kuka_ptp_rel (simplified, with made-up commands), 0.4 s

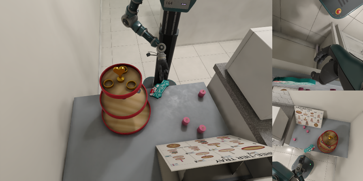R joints -21 26 -63 97 -65 -43 -81, 229 10 736, 97 21 -9, -13 19 -97, 30, tips 14 24 124, 23 69 125, 7 69 125, -10 40 66, -21 39 59. Torso joints 804. Base. Camera 967 23 1579, -56 -16 -81, -25 97 -3

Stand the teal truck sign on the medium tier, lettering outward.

PTP_REL {A1 1.04, A2 0.38, A3 -0.47, A4 2.69, A5 -1.60, A6 -2.89, A7 -11.83}
